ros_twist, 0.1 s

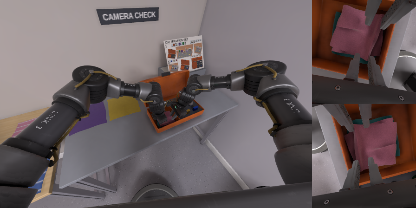R 554 -157 82, 5 27 -96, 93 33 14, 18. L 533 -79 82, 20 -18 -96, -93 -34 -14, 18. Base. Head -5 46. Camera 131 -7 659, 69 -6 -72, -9 -100 0

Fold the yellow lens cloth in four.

right_twist: {linear: {x: 0.004, y: -0.003, z: 0.033}, angular: {x: 0.00, y: 0.00, z: 0.00}}
right_gripper: {position: 0.018}
left_twist: {linear: {x: 0.003, y: 0.008, z: 0.022}, angular: {x: 0.00, y: 0.00, z: 0.00}}
left_gripper: {position: 0.018}
cmd_vel: {linear: {x: 0.000, y: 0.000}, angular: {z: 0.00}}
head: {pan: 0.00, tilt: 0.00}
